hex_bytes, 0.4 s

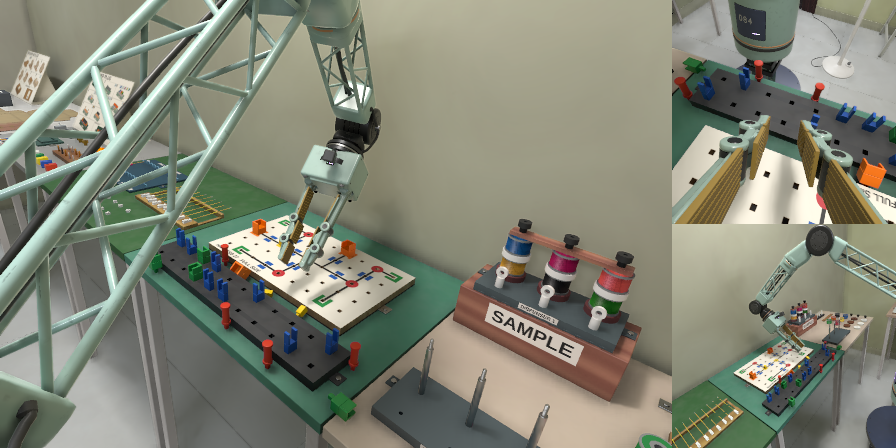R -50 434 752, -34 69 -64, -88 0 47, 38. Base. Camera 530, 3 43 90, 100 -7 0

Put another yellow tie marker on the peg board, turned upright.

7D66599CD5FA9AA9AFC82800800800
